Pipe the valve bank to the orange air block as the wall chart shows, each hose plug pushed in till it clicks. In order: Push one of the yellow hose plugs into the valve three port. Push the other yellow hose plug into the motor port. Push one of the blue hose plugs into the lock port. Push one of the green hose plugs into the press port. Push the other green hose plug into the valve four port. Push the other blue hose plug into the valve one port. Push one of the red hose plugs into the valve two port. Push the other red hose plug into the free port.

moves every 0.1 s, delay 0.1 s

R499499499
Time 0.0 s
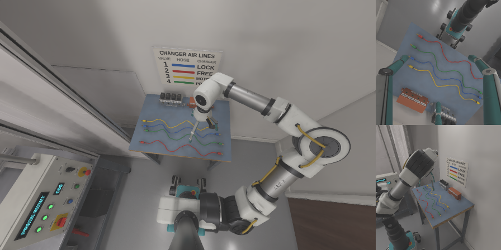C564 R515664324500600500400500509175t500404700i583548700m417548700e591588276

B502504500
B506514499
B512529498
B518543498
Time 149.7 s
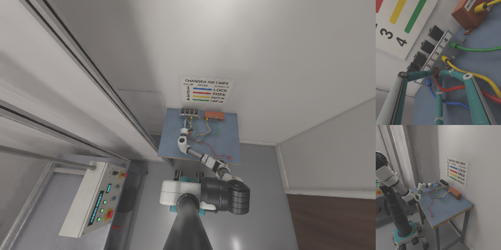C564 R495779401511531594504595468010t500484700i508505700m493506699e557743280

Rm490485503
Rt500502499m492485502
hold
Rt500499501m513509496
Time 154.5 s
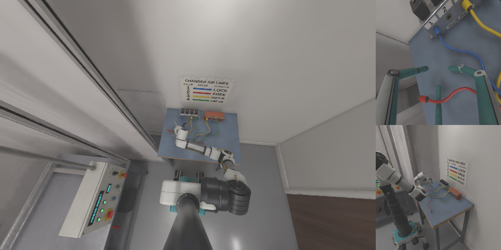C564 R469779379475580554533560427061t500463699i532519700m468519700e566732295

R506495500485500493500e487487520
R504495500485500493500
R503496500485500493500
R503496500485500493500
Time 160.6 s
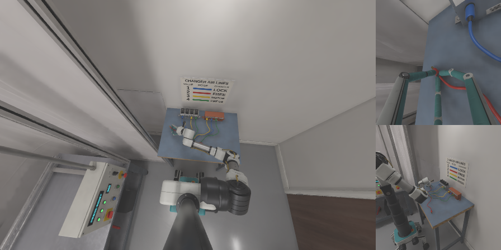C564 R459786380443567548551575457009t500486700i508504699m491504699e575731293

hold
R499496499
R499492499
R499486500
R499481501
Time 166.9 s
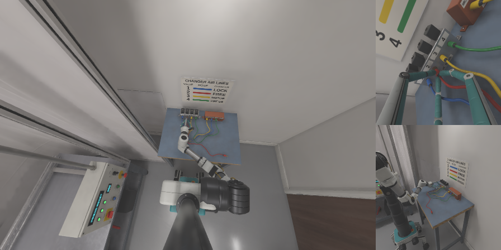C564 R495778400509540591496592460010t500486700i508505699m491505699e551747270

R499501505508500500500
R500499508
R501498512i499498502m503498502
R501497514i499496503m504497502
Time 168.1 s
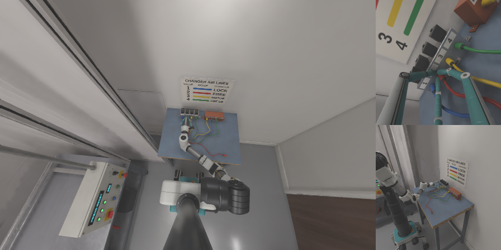C564 R495777407509530595497595470008t500487700i506497699m491505700e551745275

Ri498522499m509498497
R500503500i500524502m508498498
R500504492i500524505m506499501
R499506484
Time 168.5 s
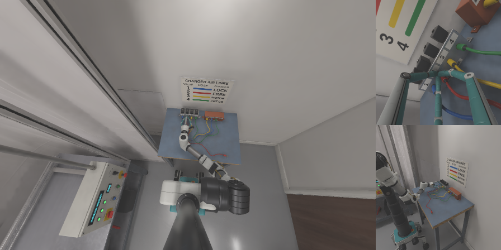C564 R495776408509529595497596471001t500491698i506503695m496503697e551745276

R499507480i501501504m496501501
R497507481i498497503m494504501
R497503487i494479499m490512503
Rm491519503
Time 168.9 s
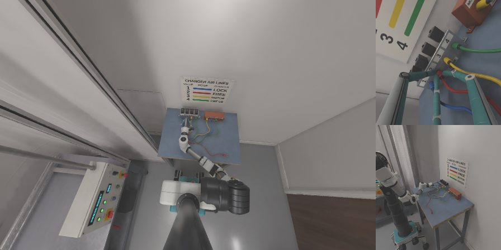C564 R495778403509530595497595470011t500486700i512510702m494497698e552746272

Rm495520502
Ri495494498m501506500
Ri497495499m505494499
Ri498495499m505490499
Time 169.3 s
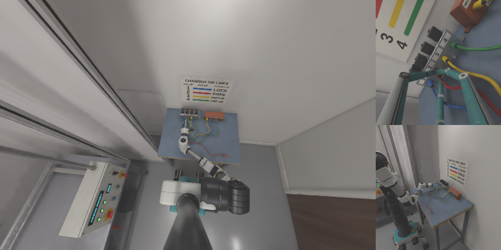C564 R495778401509530595497595470016t500486700i507495701m487516701e552747270

Rm504492499
Rt500497499i508512499m492499499
Ri507514498m486502498
Ri505516498m485503498
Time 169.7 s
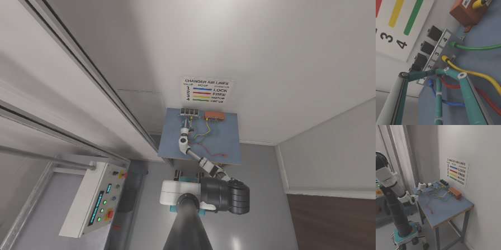C564 R495778401509530595497595470012t500485700i508494701m490507700e552747270

Ri505509499m496502500
Ri503504500m503502501
Ri503501501m505501502
Ri501499501
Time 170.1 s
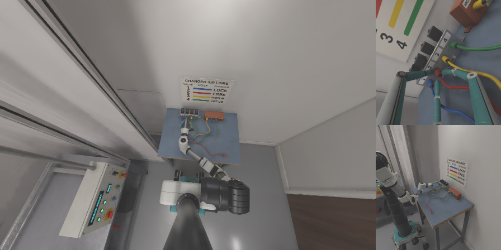C564 R495778401509530595497595470024t500482699i514509699m482508698e552747270

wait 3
R499500499
R499501499499500499500
hold
R498501499
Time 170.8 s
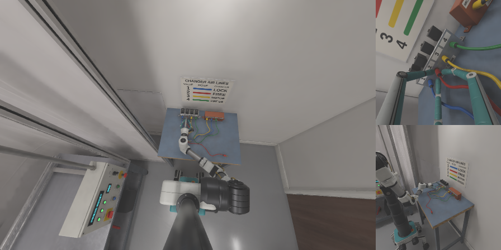C564 R495778401509531595497595470021t500482699i515508699m485508699e552747270

hold
hold
R499499499
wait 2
Rt500502500i493496500m507497500
hold
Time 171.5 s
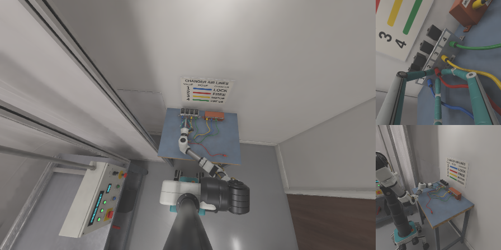C564 R495779401509531594497595469021t500482699i515508699m486507699e552747270

Ri494497500
Ri497499500
Ri496499499m504499499
R499499500i494498499m505499500
Ri492498498m506499499
Ri491498498m507499499
Ri490497496m508499497
Ri489497496m509499497
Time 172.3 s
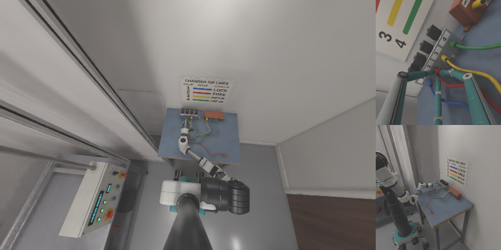C564 R495779401509531594497595469010t500484699i509504700m492504700e552747270

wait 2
R500498501
R500498503
R501497506
R501497509
R501497511i499499499m501500499
R501497514m503499499
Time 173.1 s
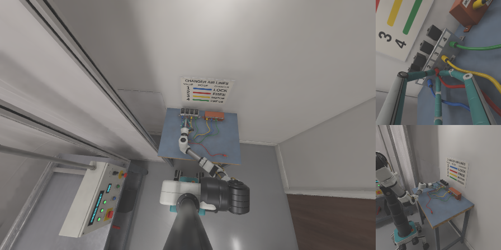C564 R495779402509532594497595469011t500484699i508505699m491505700e552747271

R502497515i499497500m504497499
R502497516i498494501m505494500
R502496517i496491501m506491500
R502497516i492489500m508490500
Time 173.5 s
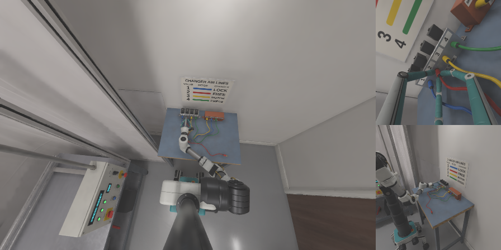C564 R495778404509532594498595468014t500484699i511507700m491507699e551746274

R502497511
Ri491503496m508502496
Rt500498502i491512496m508508496
R500498501t500496502i491518495m508512495
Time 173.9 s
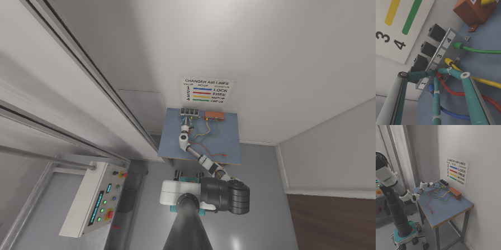C564 R496778407509532594497595469012t500486698i512500702m489501702e551745275

R499501493t500491504i487516494m512510494
R499503485t500485505i484512493m515505493
R498505480t500480506i480507494m519499494
R498505480
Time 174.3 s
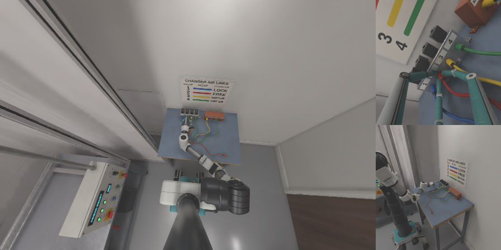C564 R496777406509531595498595469019t500484701i511513699m488510699e551746274

R498503485t500509496i500476502m507491501
R500500492i510482505m501486503
Ri509488503m498493503
Ri508495500m498500500
